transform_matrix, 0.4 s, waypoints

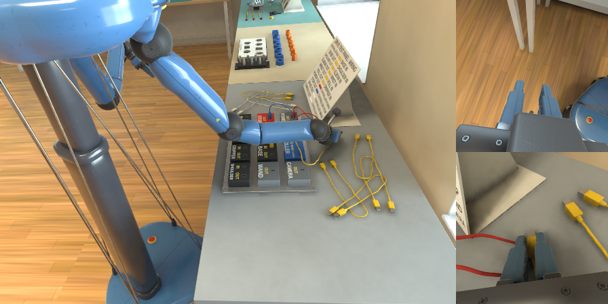R 607 -594 21, 80 -9 -59, -12 -99 0, 15. L 528 336 180, 41 -38 -83, -77 -63 -10, 25. Base. Camera -520 -898 807, 63 49 -60, 55 -83 -9
right matrix: 0.586 -0.116 0.802 0.607 -0.068 -0.993 -0.094 -0.594 0.807 0.001 -0.590 0.021; gripper: 0.015
left matrix: 0.481 -0.773 0.413 0.528 -0.680 -0.626 -0.382 0.336 0.554 -0.097 -0.827 0.180; gripper: 0.025
base: 0.000 0.000 0.000

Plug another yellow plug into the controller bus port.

right matrix: 0.589 -0.117 0.800 0.639 -0.068 -0.993 -0.096 -0.672 0.805 0.003 -0.593 0.136; gripper: 0.000
left matrix: 0.481 -0.773 0.412 0.528 -0.680 -0.626 -0.381 0.336 0.553 -0.097 -0.828 0.180
